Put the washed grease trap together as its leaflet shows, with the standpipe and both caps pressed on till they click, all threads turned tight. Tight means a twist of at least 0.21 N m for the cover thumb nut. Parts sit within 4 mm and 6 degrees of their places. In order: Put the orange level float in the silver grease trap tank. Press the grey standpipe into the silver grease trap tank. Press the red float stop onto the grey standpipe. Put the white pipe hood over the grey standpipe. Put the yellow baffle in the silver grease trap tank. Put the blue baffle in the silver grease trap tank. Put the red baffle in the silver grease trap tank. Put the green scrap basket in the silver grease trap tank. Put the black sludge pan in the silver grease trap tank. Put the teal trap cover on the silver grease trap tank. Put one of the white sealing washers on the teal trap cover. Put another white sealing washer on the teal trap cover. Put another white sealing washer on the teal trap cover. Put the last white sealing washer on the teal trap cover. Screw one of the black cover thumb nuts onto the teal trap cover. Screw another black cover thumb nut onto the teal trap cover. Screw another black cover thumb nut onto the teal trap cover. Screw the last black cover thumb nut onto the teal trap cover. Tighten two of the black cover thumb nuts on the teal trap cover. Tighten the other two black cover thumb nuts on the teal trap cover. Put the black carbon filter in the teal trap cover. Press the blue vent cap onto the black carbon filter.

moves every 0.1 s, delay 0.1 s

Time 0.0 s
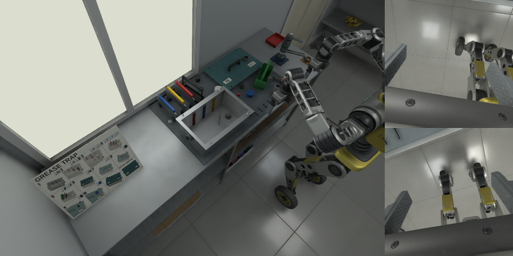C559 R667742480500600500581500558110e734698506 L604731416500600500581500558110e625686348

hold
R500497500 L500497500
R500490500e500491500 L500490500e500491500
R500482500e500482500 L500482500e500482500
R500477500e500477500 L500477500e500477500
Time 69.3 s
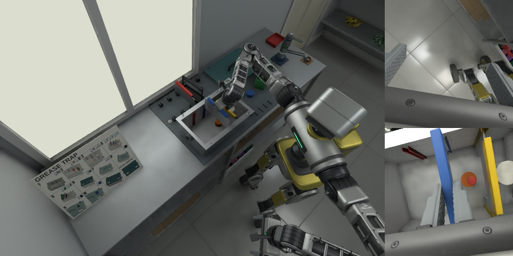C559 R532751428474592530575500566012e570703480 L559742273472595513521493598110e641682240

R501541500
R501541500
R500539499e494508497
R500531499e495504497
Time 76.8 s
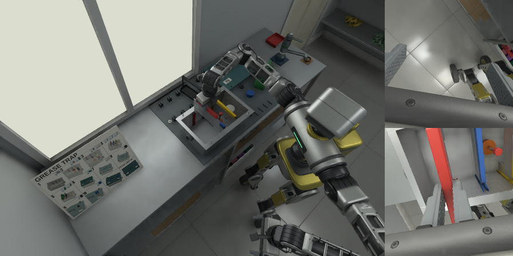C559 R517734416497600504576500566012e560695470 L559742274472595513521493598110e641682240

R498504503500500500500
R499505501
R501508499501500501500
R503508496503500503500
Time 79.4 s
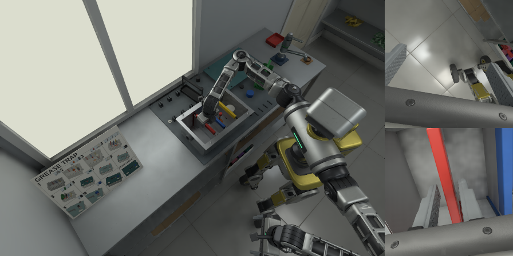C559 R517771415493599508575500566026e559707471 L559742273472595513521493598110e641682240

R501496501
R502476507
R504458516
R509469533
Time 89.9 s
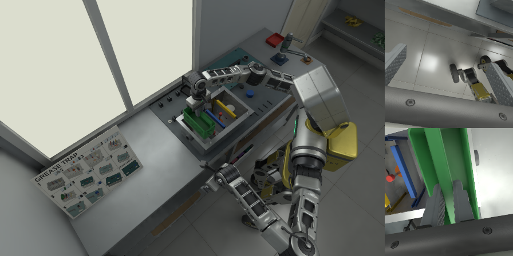C559 R508733406507599492425500434013e570695437 L522742328483595526569493572110e574682256

R500501500
R501504500501500500500e501498502
R501510500
R500515500
R500519500
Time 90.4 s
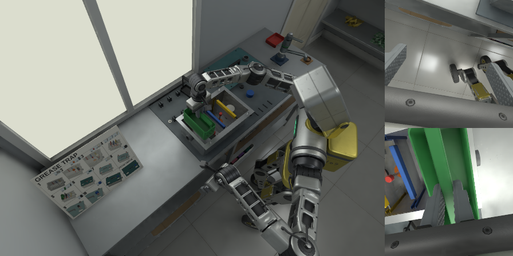C559 R509736406507600493425500434013e570695438 L522742328483595526569493572110e574682256

R500520501
R500528500
R500537500
R500542500
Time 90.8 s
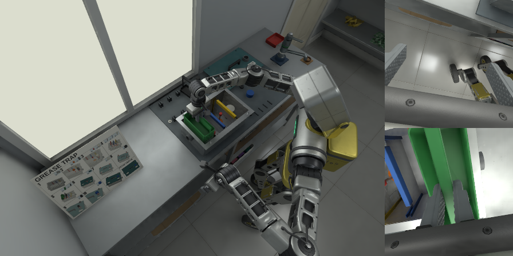C559 R509748406507599493425500434013e570701440 L522742328483595526569493572110e574682256

R500541500
R500541500e500518502
R500540500
R500532500
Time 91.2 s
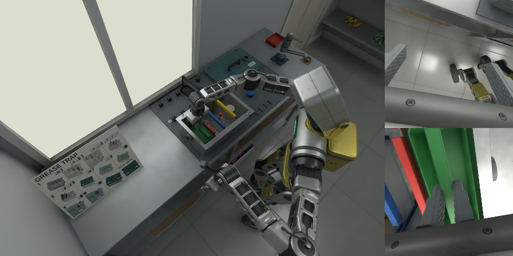C559 R508766406507599493425500434013e570710442 L522742328483595526569493572110e574683256

R500523500
R500511500
R500503500
hold
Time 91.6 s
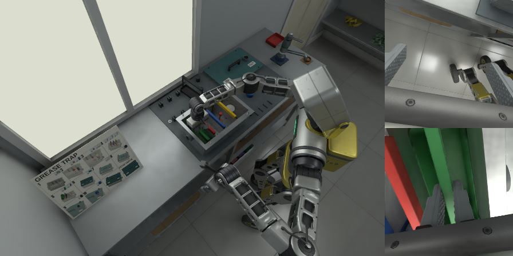C559 R508774406507599493425500434013e570715441 L522742328483595526569493572110e574683256

hold
R500501500500500500514
hold
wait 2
R500486501
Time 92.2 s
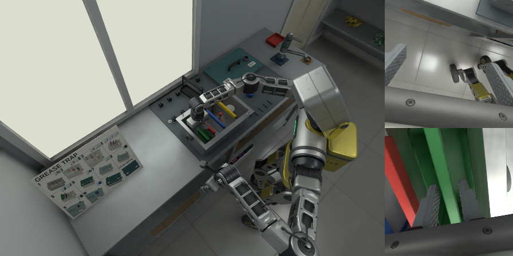C559 R508774406507599493425500434027e570716441 L522742328483595526569493572110e574683256

R500463503
R502453513
R504462528e506478520
R504482541
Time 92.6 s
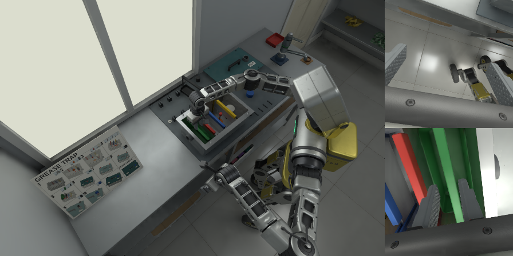C559 R509762408507600493425500434027e570710444 L522742328483595526569493572110e574683256

R504503547
R504512537
R503508517
hold
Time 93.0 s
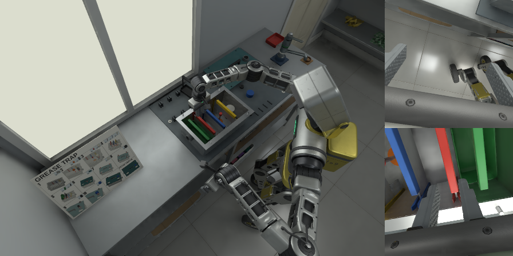C559 R511760426507599492425500434027e574708455 L522742328483595526569493572110e574683256

hold
hold
B500500505
B500500520
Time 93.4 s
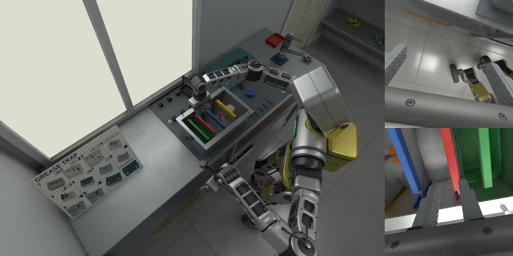C559 R511760427507599492425500434027e575709456 L522742328483595526569493572110e574683256

R499500499 L500500499 B500500536
L500500498 B500500546
B500500543
B500500529
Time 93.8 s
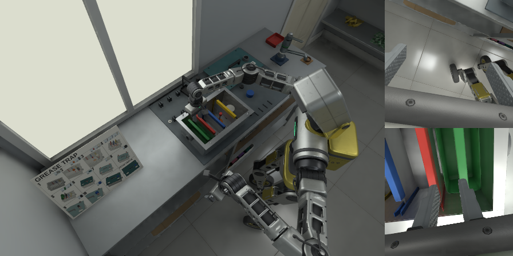C559 R505760415508599493431500428027e567709449 L526742318481595524562493578110e584683251

hold
R500500502 L500500502
hold
hold
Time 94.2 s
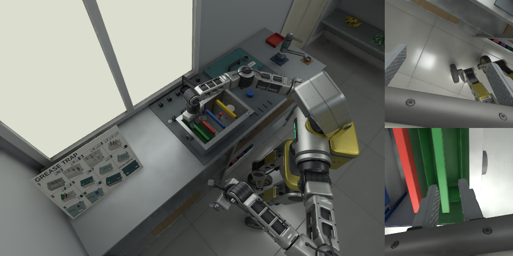C559 R503760408508599494435500424027e562709446 L528742312479595523558493581110e590683248

hold
hold
hold
R501487510499513499500
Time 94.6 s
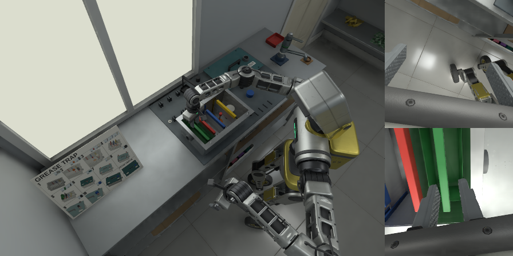C559 R503760408508599494435500424027e563709446 L528742312479595523559493581110e590683248

R502477521499527499515
R502483532498539499500
R502497537497547499500
R502504540496551499500e519503537
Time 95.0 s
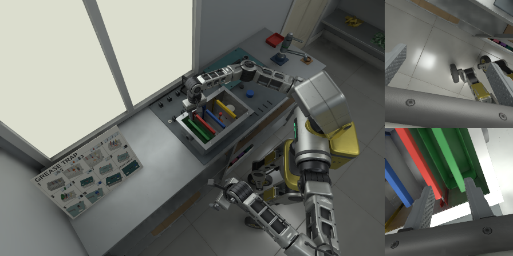C559 R504754419505599488408500460042e565707453 L528742312479595523559493581110e590683248

R502505540496551499500e521503535
R502505540496551500500e521501532
R501505541497551500500
R500504542497551501500
